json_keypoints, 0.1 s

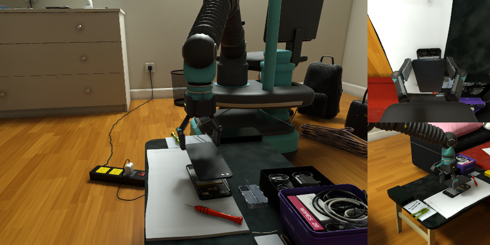R 356 682 72, -1 0 -100, -100 -6 1, 77. Camera 478 1311 350, -12 -94 -32, -99 13 -2
{"arm": {"points": [356.9, 682.7, 191.6, 404.9, 685.0, 71.3, 307.7, 679.6, 71.8]}}

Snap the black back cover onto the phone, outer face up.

{"arm": {"points": [355.5, 682.7, 173.2, 403.1, 687.2, 53.3, 307.9, 681.9, 53.2]}}
